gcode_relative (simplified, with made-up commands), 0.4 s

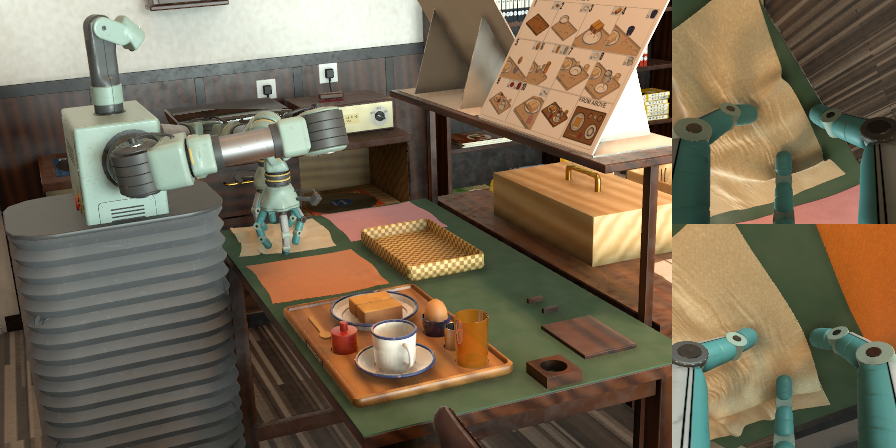R 380 -17 16, 1 4 -100, -93 -36 -2, 58, tips 0 -37 147, 31 18 146, -32 19 147. L 418 166 15, 0 -4 -100, 11 99 -4, 57, tips 0 36 146, 32 -19 147, -32 -19 147. Base. Camera -201 -2000 702, 32 90 -30, 93 -36 -6

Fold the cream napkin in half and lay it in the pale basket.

T1 G91 G1 X0.0 Y0.0 Z0.0 A0.0 B0.0 C0.0 S48.7
T1 M100 (thumb) 0.0 4.7 -0.7
T1 M100 (index) -3.2 -2.2 0.3
T1 M100 (middle) 4.3 -3.3 -0.1
T2 G91 G1 X0.1 Y0.4 Z0.6 A-0.2 B0.1 C-0.4 S48.0
T2 M100 (thumb) 0.0 -5.0 0.7
T2 M100 (index) -4.3 3.3 -0.2
T2 M100 (middle) 4.1 3.4 0.0
